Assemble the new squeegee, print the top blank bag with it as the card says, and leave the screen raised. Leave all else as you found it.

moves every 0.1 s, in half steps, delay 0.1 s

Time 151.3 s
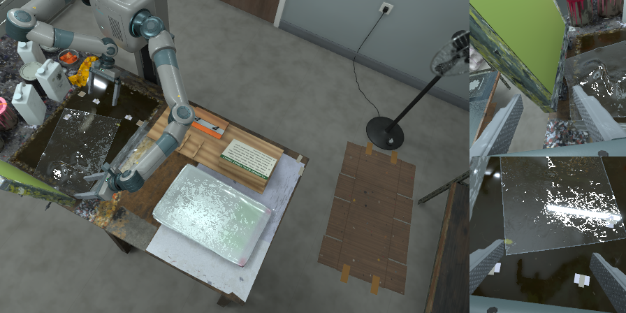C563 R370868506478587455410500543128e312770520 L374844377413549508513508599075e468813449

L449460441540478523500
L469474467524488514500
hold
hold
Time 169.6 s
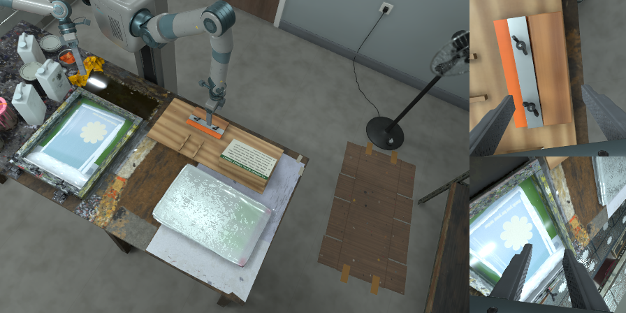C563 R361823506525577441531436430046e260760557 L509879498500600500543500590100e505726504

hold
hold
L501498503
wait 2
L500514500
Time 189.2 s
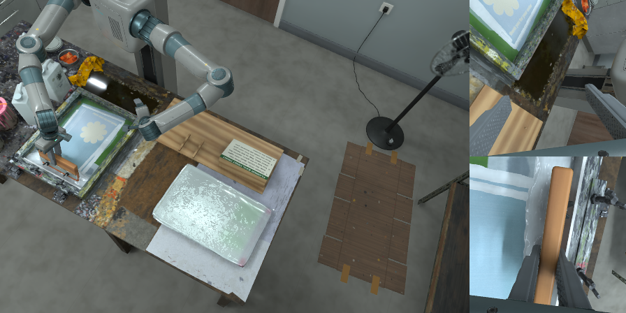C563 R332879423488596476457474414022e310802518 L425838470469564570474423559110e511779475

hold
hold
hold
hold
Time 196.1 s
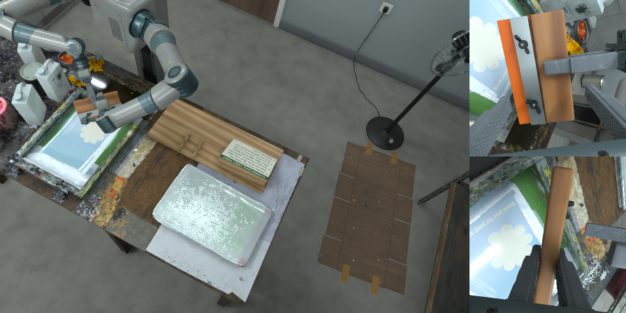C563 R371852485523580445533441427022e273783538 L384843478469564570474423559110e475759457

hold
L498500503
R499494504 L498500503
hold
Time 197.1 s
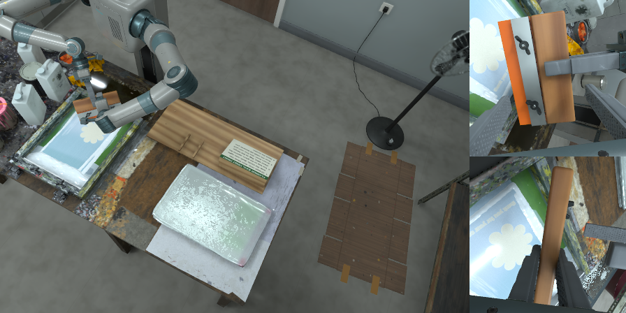C563 R370852485523580445533441427022e273783538 L383843478469564570474423559109e474760457

L483536549509500504500
R499496502 L483534546508498503500
L485528540
L490522532
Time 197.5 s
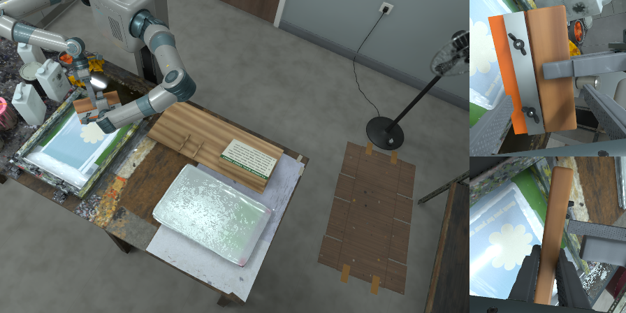C563 R370852485523580445533441427022e273783538 L380849485468560573475420555104e472764454

L494514523
L497506512
hold
hold
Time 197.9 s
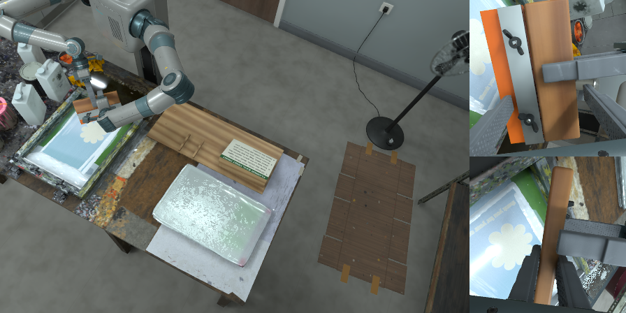C563 R370852485523580445533441427022e273783538 L379851488467560573475420554104e471765454

L499498504500500500471
hold
hold
hold
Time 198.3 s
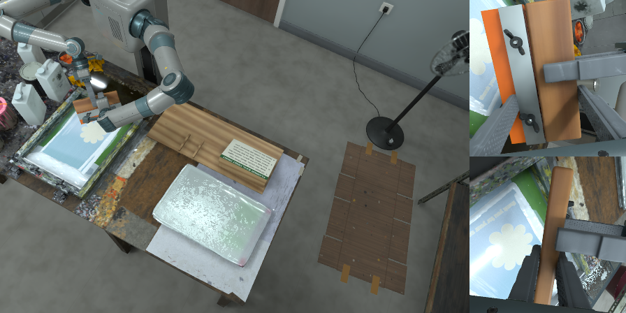C563 R370852485524581446533441427022e273783538 L379852488467560573475420554087e471765454

hold
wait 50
R501496503498500499524
hold
hold
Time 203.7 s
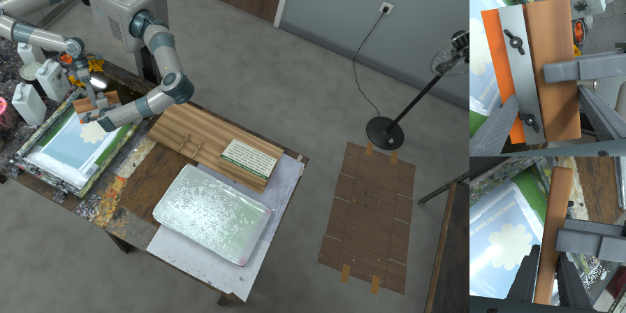C563 R370852485524580445533440427046e272783538 L379852489468560573475420554087e471765454

hold
hold
R493478517
R482442541
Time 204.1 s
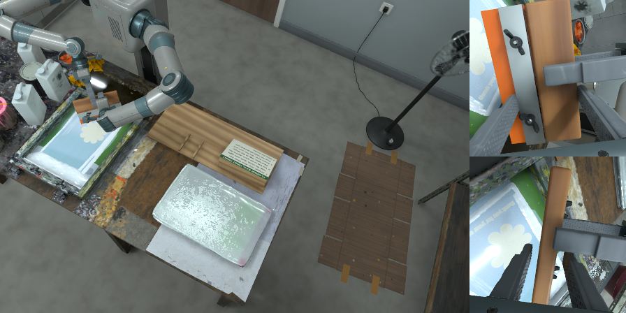C563 R370851485524580445533440427046e272783538 L379852489468560573475420554087e471765454

R473410561
R468396572e464412556
R475418561 L525498505494504501500
R487450537 L570502507487510498500
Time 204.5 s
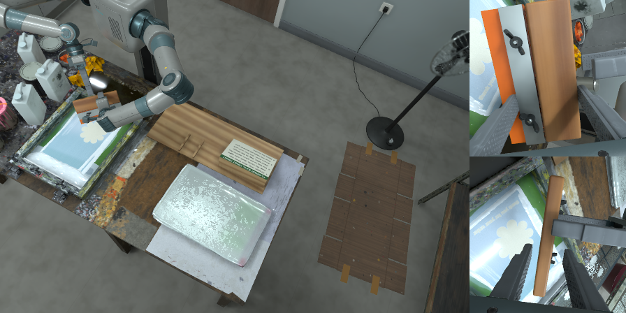C563 R365836496524580445533440427046e267770546 L380852489468560573475420555087e472765454

L608506508481516496500
R501494506 L627506509476518496500
R501498503 L630508511475520495500e593492552
L629508513476520493500e597498557
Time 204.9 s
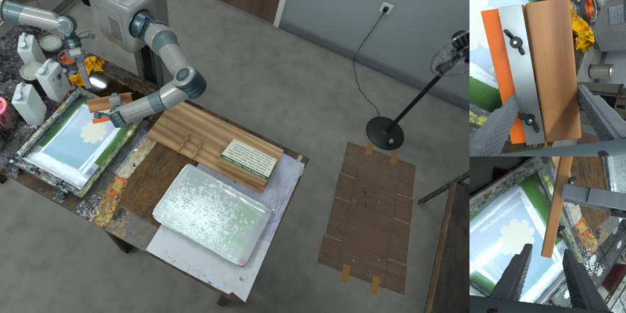C563 R365834497524580445533440427046e266767548 L400854490476570567479429567087e487763462

L625506512476520493500e595508560
L619506511477518494500e604538564
L608504508480518494500e599558560
L586504508483514496500
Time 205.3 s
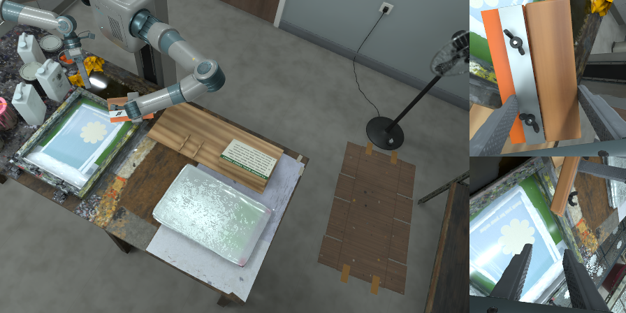C563 R365834497524580445533440427046e266768548 L420855491486580559484440578087e505768473

L566504506488510497500
L552502506489508498500e550548537
L547502506491508496500e535520531
L550502505489510498500e522478532
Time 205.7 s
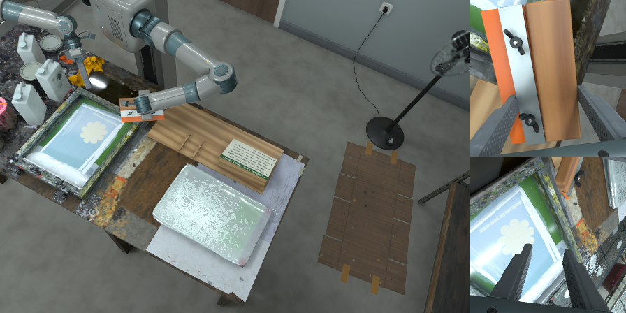C563 R365834497524580445533440427046e266768548 L431857492490584553487446583087e515777480

L564506505487512498500e517426543
L583510506484512499500e511388558
L599516507479514498500
L611522508478516497500
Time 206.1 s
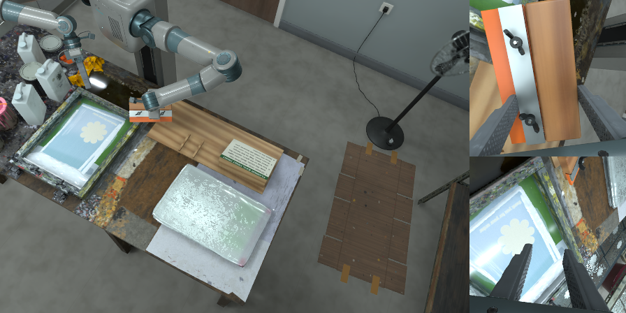C563 R365834497524580445533440427046e266768548 L443859492495588546493453588087e518761489

L618526508475518498500
L621532507475518498500
L621534507474518499500
L620536509474520499500
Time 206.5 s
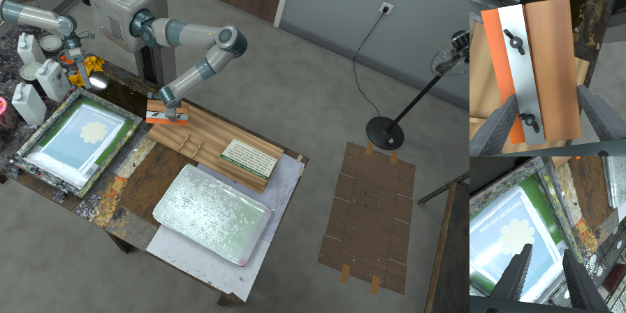C563 R365834497524580445533440427046e266768548 L464866493500594533502467594087e520746503

L619538506473520501500
L616540507474520502500
L614544507474518502500
L612548506474518502500
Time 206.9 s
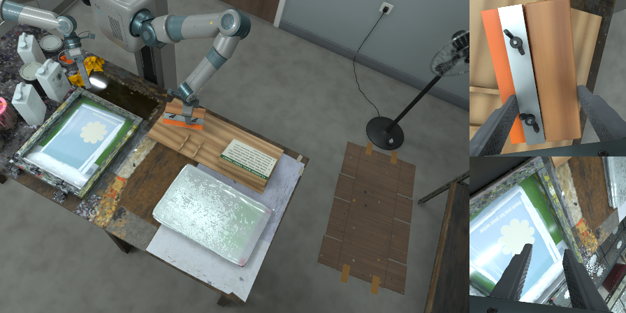C563 R365834497524580445533440427046e266768548 L484873494502598517514483597087e522739516

L609554507474518502500
L608556506476520503500
L589556508479516503500
L555550504486510503500
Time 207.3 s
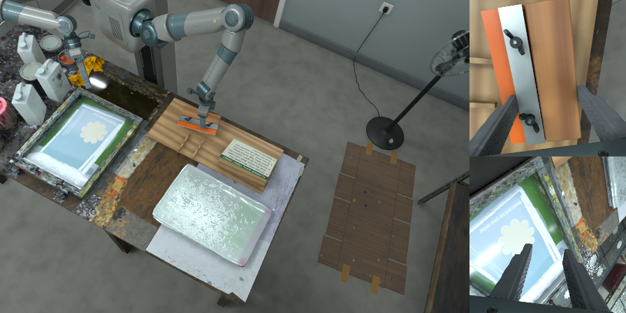C563 R365834497524580445533440427046e266768548 L503884494501600503525497597087e525740524

L522540503e522538500
L503528502e516534491
L499516502e511524495
L498508503
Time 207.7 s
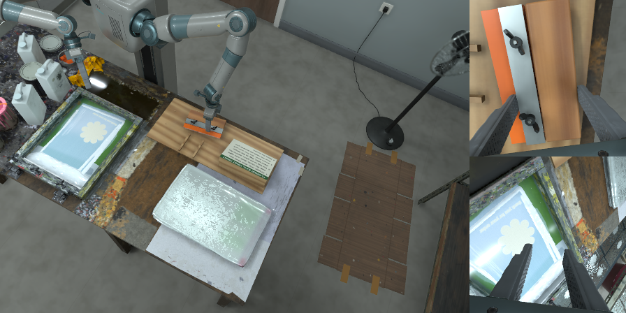C563 R365834497524580445533440427046e266768548 L506890494501600500527500596087e528746524

L498502503500500500513
hold
L498498503
hold
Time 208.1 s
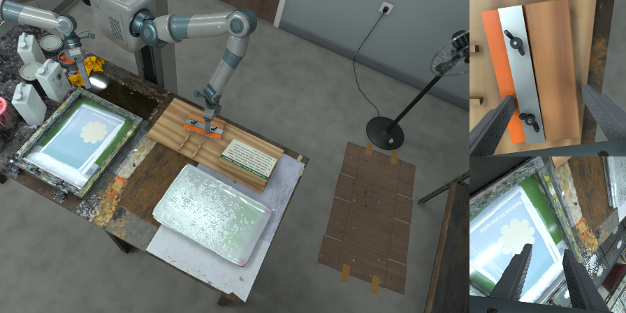C563 R365834497524580445533440427046e266768548 L506891495501600500527500596100e529747523

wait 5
R501498503 L501498503
hold
hold
R488538511514518500519 L501482503
R474578521530538499500 L494466498499502502500
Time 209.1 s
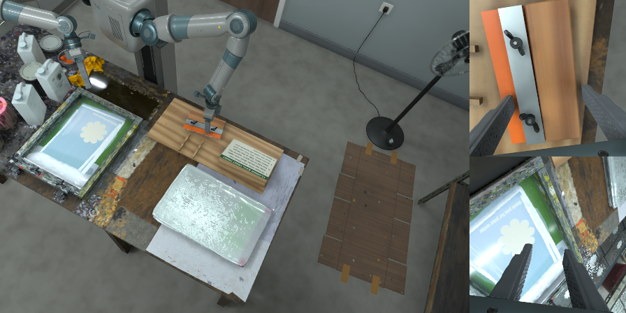C563 R365834497524580445533440427046e266768547 L506891494501600500527500596100e528747523

R469608532540552498500e528546459 L464448478488510507500
R468612539542556499500e531548458 L428438456478520514500
R474608548543556500500e533550459 L402432441469526520500
R483600554543556500500e534556460 L393430437467528523470
